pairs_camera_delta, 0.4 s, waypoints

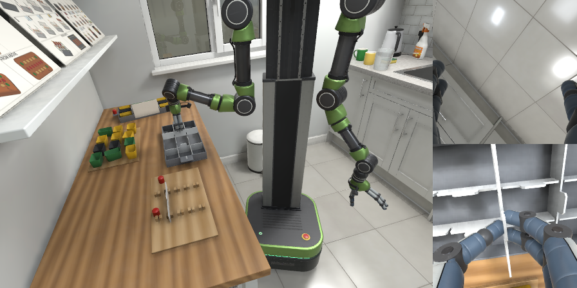R -197 -85 1271, 12 89 44, 23 41 -88, 0, tips 0 -7 144, 12 6 146, -12 7 146. L 741 297 1174, 44 89 14, -56 15 81, 126, tips 0 75 145, 12 -74 147, -12 -74 147. Base. Camera 1539, -10 -84 -53

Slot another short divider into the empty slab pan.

R: position x=+2 y=+12 z=+7 rotation rx=-1.1 ry=+1.2 rz=-0.8 thumb thumb_x=+0 thumb_y=+20 thumb_z=-11 index index_x=+0 index_y=-20 index_z=-10 middle middle_x=+0 middle_y=-17 middle_z=-9 | L: position x=+0 y=+0 z=+0 rotation rx=+0.0 ry=+0.0 rz=+0.0 | base forward=+0 left=+0 turn_left=+0.0
